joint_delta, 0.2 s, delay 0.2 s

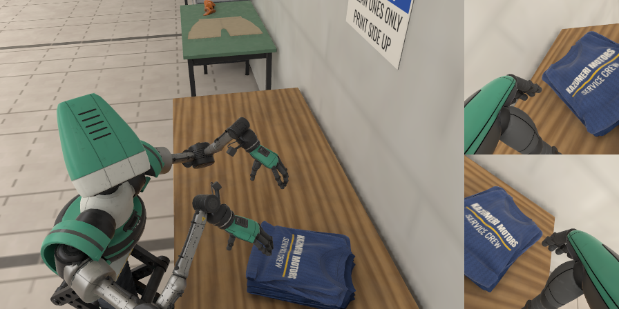R joints 86 29 -54 112 52 -102 54, 512 -39 1071, 5 0 -100, 98 18 5, 96, tips 15 -12 123, 21 106 124, 4 106 125, -12 107 122, -28 102 104. L joints 59 49 -15 113 59 -100 19, 524 265 1073, 6 -1 -100, -97 23 -6, 96, tips 15 12 123, 21 -104 125, 4 -106 125, -13 -107 122, -28 -102 104. Torso joints 216. Base. Camera 668 -836 2019, -19 78 -60, 98 21 -3

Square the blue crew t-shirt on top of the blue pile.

done
